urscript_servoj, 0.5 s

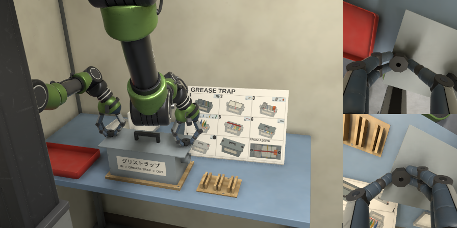R joints -14 22 63 -36 -77 -99, 607 -149 160, -4 6 -100, -47 88 7, 23, tips 0 -20 144, 12 19 146, -12 20 146. L joints 0 21 65 36 -78 99, 604 166 161, -2 7 -100, 25 -97 -7, 22, tips 0 20 144, 12 -20 146, -12 -20 146. Torso joints 831. Base. Camera -533 -536 831, 85 33 -42, 33 -94 -6
servoj([-0.2399, 0.3808, 1.0970, -0.6284, -1.3479, -1.7229]) # right
rq_move(209) # right
set_thumb([0.000, -0.020, 0.144]) # right
set_index([0.012, 0.019, 0.146]) # right
set_middle([-0.012, 0.020, 0.146]) # right
servoj([-0.0007, 0.3634, 1.1284, 0.6230, -1.3613, 1.7278]) # left
rq_move(210) # left
set_thumb([0.000, 0.020, 0.144]) # left
set_index([0.012, -0.020, 0.146]) # left
set_middle([-0.012, -0.020, 0.146]) # left
set_torso([0.831])
set_base([0.000, 0.000, 0.0000])

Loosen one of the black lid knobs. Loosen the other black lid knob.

servoj([-0.1618, 0.2485, 1.2891, -0.1598, -0.9043, -2.8763]) # right
rq_move(240) # right
set_thumb([0.000, 0.003, 0.134]) # right
set_index([0.012, 0.003, 0.140]) # right
set_middle([-0.012, 0.002, 0.139]) # right
servoj([-0.0794, 0.2326, 1.3164, 0.1492, -0.9160, 2.8849]) # left
rq_move(241) # left
set_thumb([0.000, -0.005, 0.133]) # left
set_index([0.012, 0.000, 0.138]) # left
set_middle([-0.012, 0.001, 0.138]) # left
set_base([0.000, 0.000, 0.0001])
